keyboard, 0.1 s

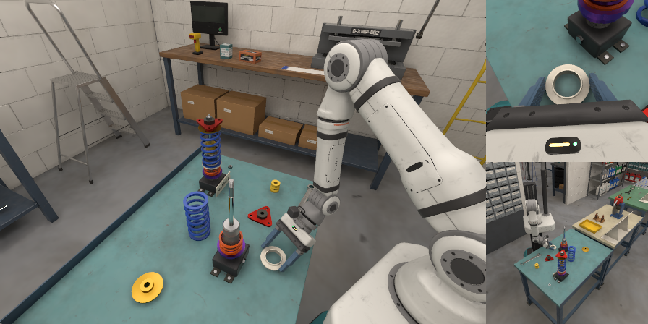R 113 636 394, -63 67 -40, -53 0 85, 77. Camera 652, 2 59 81, 100 -3 0

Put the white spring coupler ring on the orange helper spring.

> r3 x10
